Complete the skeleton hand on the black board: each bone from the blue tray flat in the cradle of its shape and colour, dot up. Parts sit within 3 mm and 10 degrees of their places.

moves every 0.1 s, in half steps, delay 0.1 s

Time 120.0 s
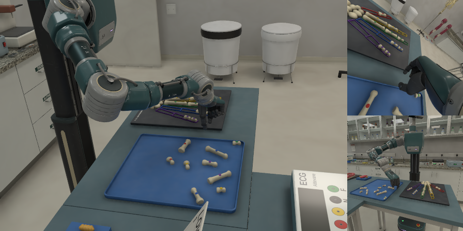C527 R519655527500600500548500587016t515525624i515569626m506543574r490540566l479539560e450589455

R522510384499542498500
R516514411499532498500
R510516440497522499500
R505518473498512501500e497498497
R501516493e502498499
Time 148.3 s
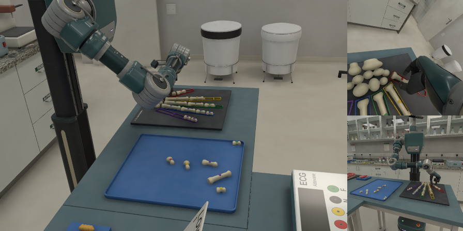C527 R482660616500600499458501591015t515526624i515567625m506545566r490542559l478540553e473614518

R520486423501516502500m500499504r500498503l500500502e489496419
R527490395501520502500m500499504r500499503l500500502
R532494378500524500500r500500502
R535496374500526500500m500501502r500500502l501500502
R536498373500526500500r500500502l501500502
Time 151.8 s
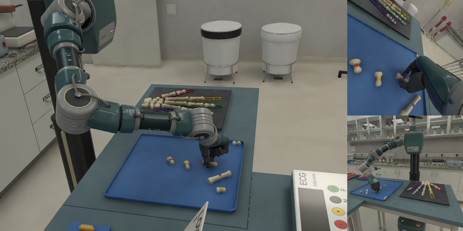C527 R517665488500600500544500590005t515532624i516559626m507544574r490540566l479539559e433594451

Rt500504500i500498500
Rt500501500i500497499
Rt500505498i501492497m500500499r500501498l500500499
Rt501508497i502489496m500500497r500500497l500500497
Rt501509497l501500497
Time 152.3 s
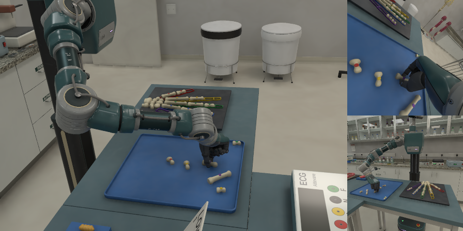C527 R517665488500600500544500590001t515534625i516556626m506544574r490540566l479539559e433594451

Rt501510497m500500497r500500497
R499496503m500500497r500500497l501501498
R498482501m500500497r500500497l500500498
R497468503m500500497r500500497l500500498
R492462521500502500500m500500497r500500497l500500498
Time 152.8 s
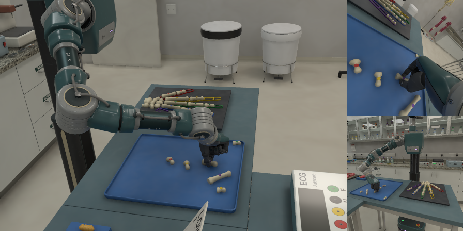C527 R517665488500600500544500590000t515534624i517555625m507544570r490540562l479539555e432593450

R486466542498504501500e493482490
R476472573498506501500m500500497r500501498l500501498e494486492
R468476598500508500500
R462484614500510500500m500500497r500501498
R462490619500510500500
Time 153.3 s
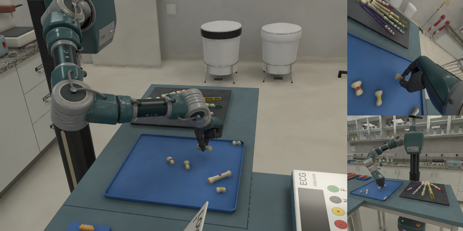C527 R514657498500600500547500588000t515534624i517555625m507544565r490540558l479540552e431590448

R461494621500510500500m500501498r499501499l500501499
R461496621502512499500
R460498619502512499500
R462500619500510500500i501491497r500502499l500501500
R462500619500510500500
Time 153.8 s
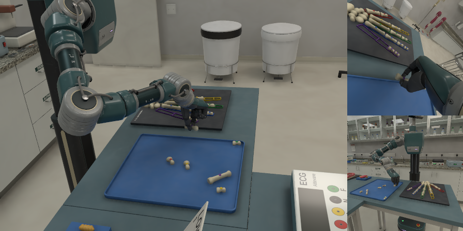C527 R504655532500600500556500583001t515534624i517555625m507545563r490541557l478541551e434598453

R462502619500512500500
R462502614500512500500
R465502606500510500500
R472504583500506500500
R480506558500504500500
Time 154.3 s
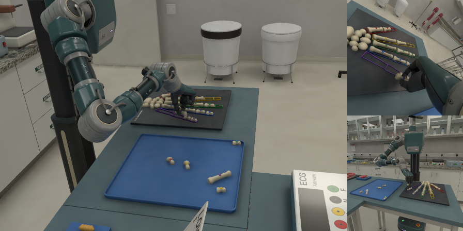C527 R496656559500600500563500577001t515534624i516555625m507545563r490543556l478542551e441615470

R490510527
R495514509
R499512503
hold
R499500503
